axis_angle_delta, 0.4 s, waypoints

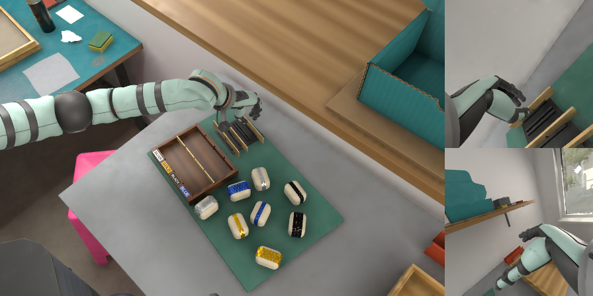R 452 -254 400, 69 56 -45, 67 -73 12, 81, tips 13 -10 103, 18 89 104, 3 90 105. L 700 232 52, 10 1 -100, -99 -11 -10, 13, tips 13 -27 104, 18 -52 106, 3 -52 105. Base. Camera 406 -331 863, 20 52 -83, 90 -43 -6

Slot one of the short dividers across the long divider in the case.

right position: 0.0 0.0 0.0; rotation: -0.70 -0.72 0.00 0.1
left position: 0.1 -0.2 -1.9; gripper: 1.4; thumb: 0.0 0.0 0.0; index: 0.0 -0.1 0.0
base: 0.0 0.0 0.0
